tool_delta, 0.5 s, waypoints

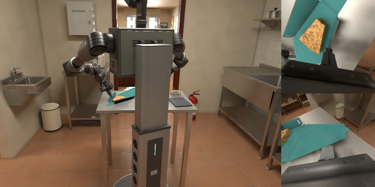R -25 589 1793, -81 53 25, 30 0 95, 0. L -249 568 1619, 38 89 26, -92 34 19, 0. Base. Camera 604, 1 32 95, 100 -2 0

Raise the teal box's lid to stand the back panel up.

R501499500500500500501 L499500496500502500526 B500500500
